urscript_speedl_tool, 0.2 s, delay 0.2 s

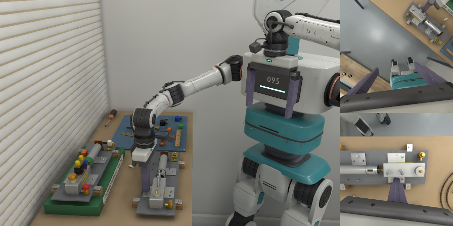R -84 630 886, 0 100 0, -22 0 -98, 0. L 304 340 892, 0 100 0, -65 0 76, 128. Base. Camera 664, 0 37 93, 100 0 0

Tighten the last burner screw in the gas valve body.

speedl(in_tool([0.003, 0.002, 0.000, 0.01, 0.01, 2.09]), a=5) # right
rq_move(255) # right
speedl(in_tool([0.000, 0.000, 0.000, 0.00, 0.00, 0.00]), a=5) # left
rq_move(0) # left
set_base([0.000, 0.000, 0.00])
